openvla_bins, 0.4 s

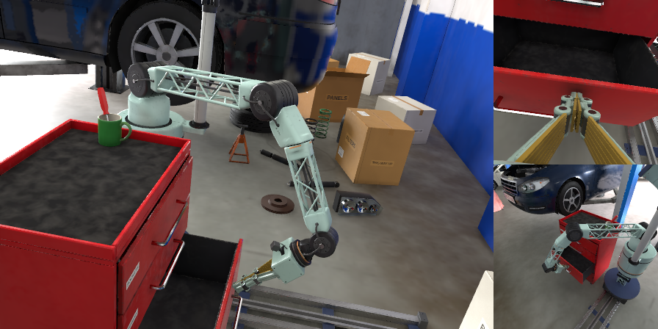R -23 415 1493, -79 51 34, 13 -40 91, 0. Camera 1189, 13 -90 -42

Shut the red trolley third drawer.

66 117 133 128 128 128 0
